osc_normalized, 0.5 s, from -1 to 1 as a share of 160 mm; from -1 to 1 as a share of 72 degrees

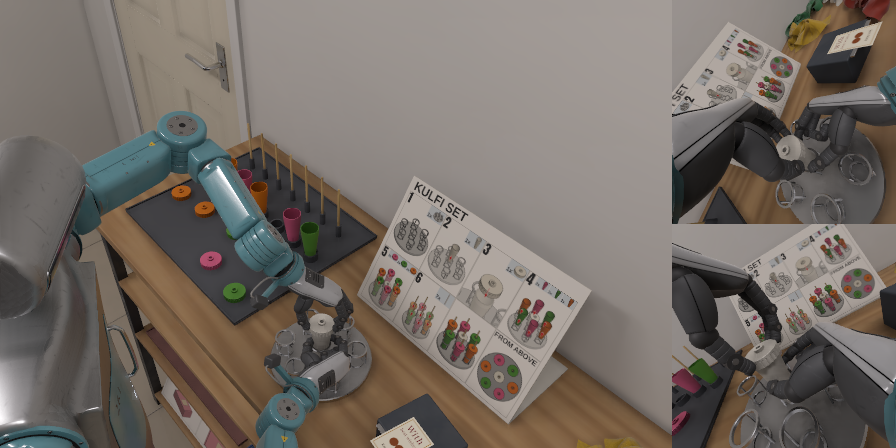R 491 110 68, 10 93 -34, 99 -11 0, 16, tips 15 25 124, 16 68 125, 6 45 62. L 492 114 116, 0 1 -100, -96 28 0, 41, tips 16 -18 124, 21 -73 125, 4 -75 125. Base. Camera 275 -646 1083, 23 71 -67, 95 -30 1

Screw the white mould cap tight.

[0.000, 0.000, 0.000, 0.000, 0.000, 0.000, 0.97, 0.000, 0.000, 0.000, 0.000, 0.000, 0.000, 0.000, 0.000, 0.000, -0.005, 0.005, -0.011, 0.002, 0.000, -0.568, 0.46, 0.000, 0.000, 0.000, 0.000, 0.000, 0.000, 0.000, 0.000, 0.000, 0.000, 0.000, 0.000]
